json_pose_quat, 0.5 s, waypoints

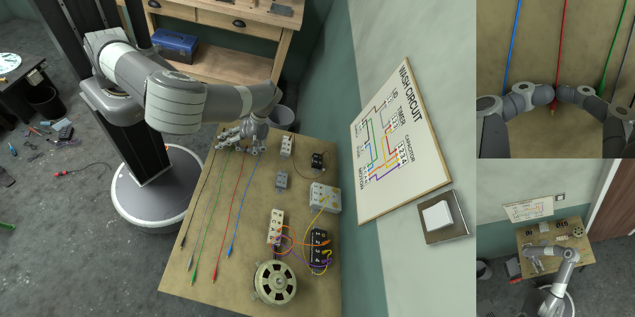R 420 253 5, 2 -19 -98, -80 -59 10, 0, tips 0 -14 158, 30 125 157, 0 10 161, -30 125 157. Base. Camera 706 -200 760, -31 45 -84, 71 70 11
{"arm": {"position": [0.420, 0.253, 0.005], "rotation": [0.083, 0.891, -0.443, 0.053], "gripper": 0.000, "thumb": [0.000, -0.014, 0.158], "index": [0.030, 0.125, 0.157], "middle": [0.000, 0.010, 0.161], "ring": [-0.030, 0.125, 0.157]}, "base": [0.000, 0.000, 0.000]}

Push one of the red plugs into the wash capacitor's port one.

{"arm": {"position": [0.420, 0.252, 0.010], "rotation": [0.086, 0.891, -0.443, 0.053], "thumb": [0.000, -0.004, 0.151], "index": [0.030, 0.113, 0.166], "middle": [0.000, -0.007, 0.149], "ring": [-0.030, 0.113, 0.166]}}
